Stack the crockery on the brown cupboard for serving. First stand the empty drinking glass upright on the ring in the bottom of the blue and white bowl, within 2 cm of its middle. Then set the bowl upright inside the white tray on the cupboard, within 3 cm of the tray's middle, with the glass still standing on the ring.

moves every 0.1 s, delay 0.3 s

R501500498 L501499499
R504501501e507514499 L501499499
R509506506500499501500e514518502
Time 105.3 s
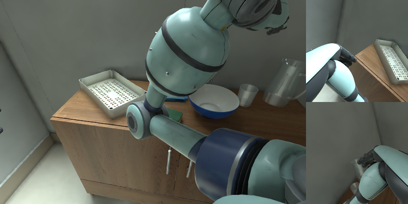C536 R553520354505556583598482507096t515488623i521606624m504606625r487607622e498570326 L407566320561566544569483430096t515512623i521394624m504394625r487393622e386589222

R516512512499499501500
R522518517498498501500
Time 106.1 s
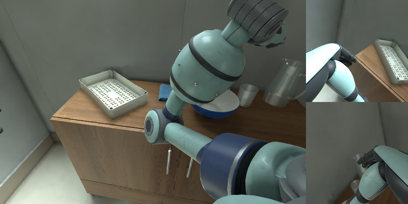C536 R566532366500559581598485511096t515488623i521606624m504606625r487607622e509580328 L407566320561566544569483430096t515512623i521394624m504394625r487393622e386589222

R533531525497498502500
R534532525498497502500
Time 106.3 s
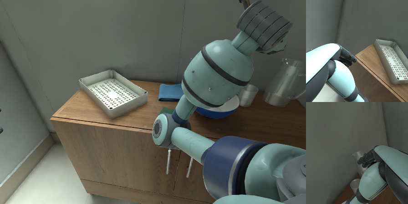C536 R574540373496560580598487514096t515488623i521606624m504606625r487607622e517587328 L407566320561566544569483430096t515512623i521394624m504394625r487393622e386589222

R534533525498497502500
R534533523498498502500e517516493
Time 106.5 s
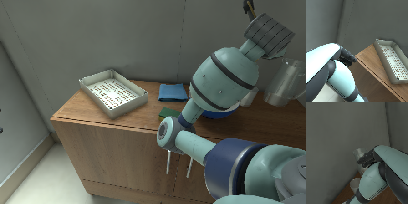C536 R579545377495562578598489515096t515488623i521606624m504606625r487607622e519588328 L407566320561566544569483430096t515512623i521394624m504394625r487393622e386589223

R534534522497498502500
R534534522497498502500
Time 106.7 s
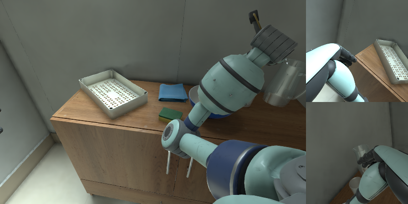C536 R588554383491563577598491519096t515488623i521606624m504606625r487607622e524592327 L407566320561566544569483430096t515512623i521394624m504394625r487393622e386589222

R534535522498498502500
R534536520498498502500
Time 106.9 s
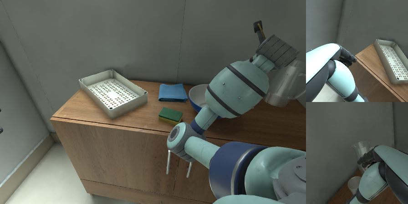C536 R595561388489564576598493520096t515488623i521606624m504606625r487607622e529595326 L407566320561566544569483430096t515512623i521394624m504394625r487393622e386589222

R533536519497497502500
R533536518497497502500
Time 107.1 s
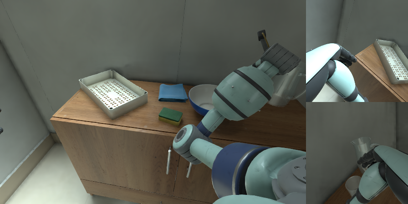C536 R602569393487566574597495522096t515488623i521606624m504606625r487607622e533597326 L407566320561566544569483430096t515512623i521394624m504394625r487393622e386589222

R531534516498498501500
R527530513498498501500
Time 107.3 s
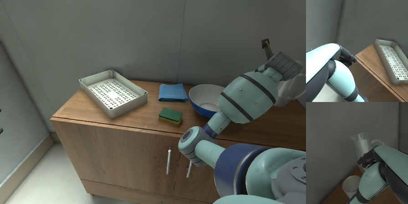C536 R608576397484567573597497524096t515488623i521606624m504606625r487607622e538598326 L407566320561566544569483430096t515512623i521394624m504394625r487393622e386589222

R520522509
R514515506499499501500
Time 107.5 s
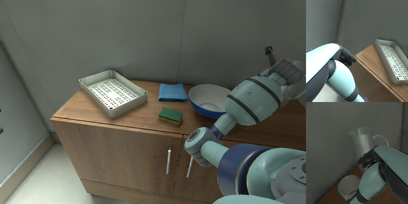C536 R615584400482568571597498526096t515488623i521606624m504606625r487607622e543599326 L407566320561566544569483430096t515512623i521394624m504394625r487393622e386589222

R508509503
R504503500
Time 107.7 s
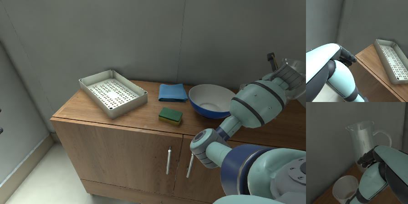C536 R619589403480568570596500527096t515488623i521606624m504606625r487607622e546600325 L407566320561566544569483430096t515512623i521394624m504394625r487393622e386589222

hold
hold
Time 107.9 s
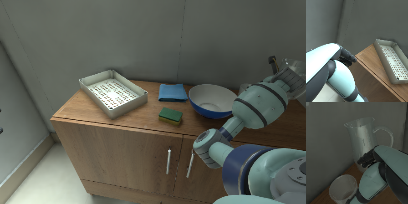C536 R621591404479569570596500528096t515488623i521606624m504606625r487607622e548600325 L407566320561566544569483430096t515512623i521394624m504394625r487393622e386589222

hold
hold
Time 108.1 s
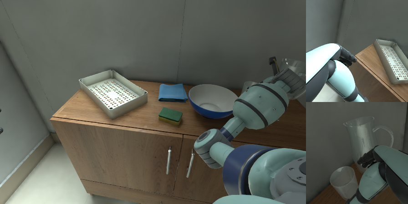C536 R622591404480569570596500528096t515488623i521606624m504606625r487607622e548600325 L407566320561566544569483430096t515512623i521394624m504394625r487393622e386589222

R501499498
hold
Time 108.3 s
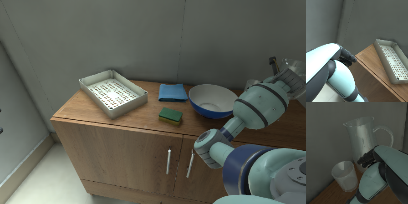C536 R621591404480569570596500528096t515488623i521606624m504606625r487607622e548600325 L407566320561566544569483430096t515512623i521394624m504394625r487393622e386589222

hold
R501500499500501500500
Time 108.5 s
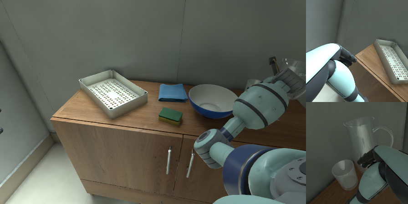C536 R621591404480569570596500528096t515488623i521606624m504606625r487607622e548600325 L407566320561566544569483430096t515512623i521394624m504394625r487393622e386589222

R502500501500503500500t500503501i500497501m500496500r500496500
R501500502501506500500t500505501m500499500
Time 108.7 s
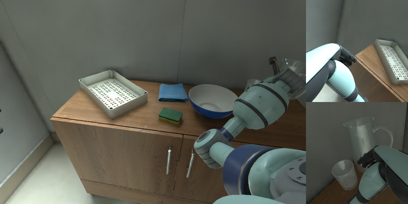C536 R622591403480569570596500528096t515488623i521606624m504606625r487607622e548600325 L407566320561566544569483430096t515512623i521394624m504394625r487393622e386589222

R501500504501510500500t500517504i500491503m500495501
R501500506501514500500t500501500i500498500m500498500r500499500
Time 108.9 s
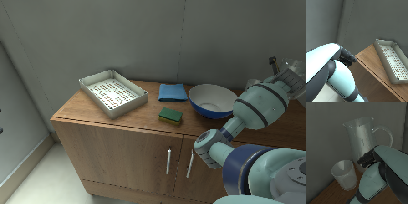C536 R622591404481569570597500526096t515488623i521605624m504605625r487606622e548600325 L407566320561566544569483430096t515512623i521394624m504394625r487393622e386589222

R501500508501517500500
R501501509501518499500i500503499
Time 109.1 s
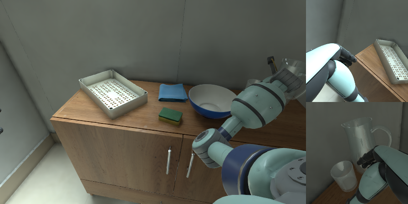C536 R622591405486568572598500520093t515495625i521601626m504604626r488603622e545599326 L407566320561566544569483430096t515512623i521394624m504394625r487393622e386589222

R501501510501519499500
R501500510501519499500
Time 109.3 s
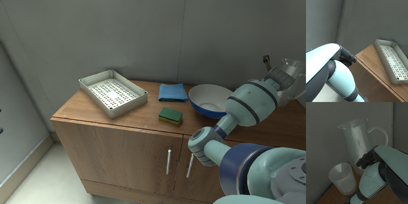C536 R623591407494568573600500507091t515495625i521600626m504602625r488602622e541597327 L407566320561566544569483430096t515512623i521394624m504394625r487393622e386589222

R501500509502519499500
R501501509502519500500
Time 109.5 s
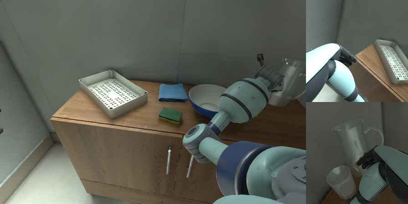C536 R623592409505567574600500494095t515492624i521602625m504602625r488602622e537595328 L407566320561566544569483430096t515512623i521394624m504394625r487393622e386589222

R501501510501519500500
R502500511501519499500
